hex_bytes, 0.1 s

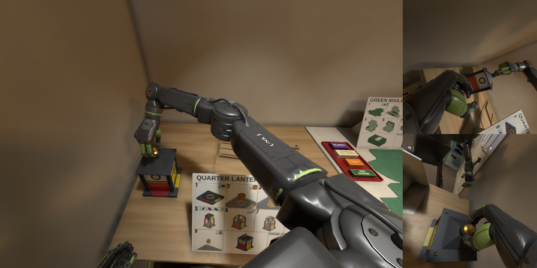R -184 451 407, 0 100 1, -37 1 -93, 21, tips 15 31 124, 24 67 125, 6 66 125, -9 40 63, -21 39 56. L -202 527 95, 62 -8 78, 74 -26 -61, 26, tips 15 -27 124, 21 -67 125, 4 -67 126, -12 -68 122, -27 -70 109. Base. Camera 678, 0 66 75, 100 0 0

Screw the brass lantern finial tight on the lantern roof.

8087F67FF804800A46EF08008008008008008008008008008018007EE8008008007FF806807800800800BC0800800800800800800800800800800800800800800800800800800
